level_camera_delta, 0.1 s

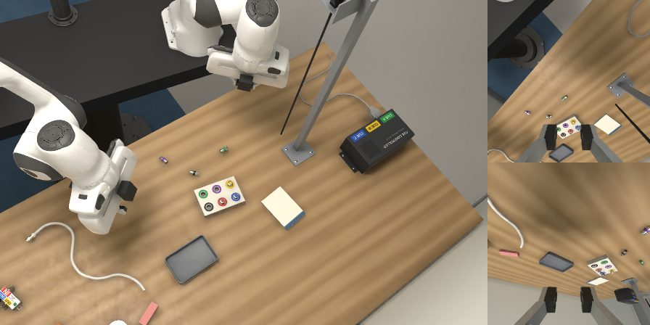R -137 1099 409, 39 92 -10, 25 0 97, 27. L 138 1031 721, 1 100 5, 99 0 -17, 27. Camera 1262, 12 90 43, 99 -13 0

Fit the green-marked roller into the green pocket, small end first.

R454488479501500501500 L494534479498517501500
